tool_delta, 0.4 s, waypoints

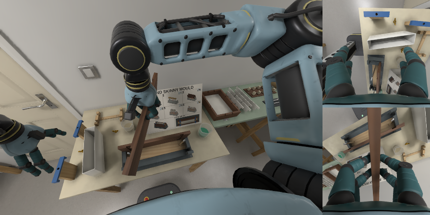R -56 301 229, -1 99 11, -98 -3 17, 9, tips 18 -13 130, 19 13 131, -19 13 130, -19 -13 130. L -395 397 127, 0 100 0, -23 0 97, 112, tips 19 66 131, 19 -66 131, -19 -66 131, -19 66 131. Base. Head -13 50. Camera 1573, 0 77 64, 100 0 0

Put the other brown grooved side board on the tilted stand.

R555465491499500567491t500520490i500467479m500468479r500532480 L500500500500500500500 B500500500 E500500
